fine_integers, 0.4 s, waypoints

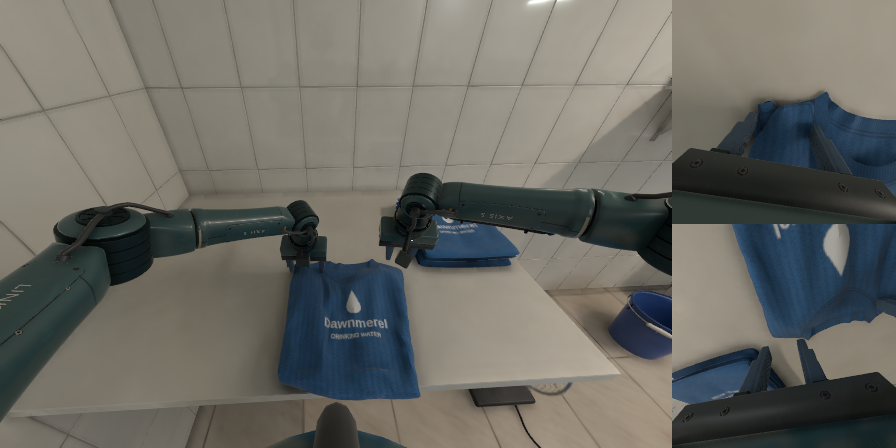R 538 -149 922, 31 -3 -95, 11 99 1, 36. L 589 83 825, 24 4 -97, 0 -100 -4, 71. Base. Head 0 36. Camera 117 0 1320, 81 0 -59, 0 -100 0
53809,-14873,92179,1528,28172,-144,3572,58852,8323,82538,-30809,75,-3681,7112,0,0,0,15,6291

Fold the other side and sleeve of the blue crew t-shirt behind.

53807,-14874,92176,1528,28173,-144,3572,58853,8329,82532,-30808,73,-3679,6027,-2,0,0,34,6294
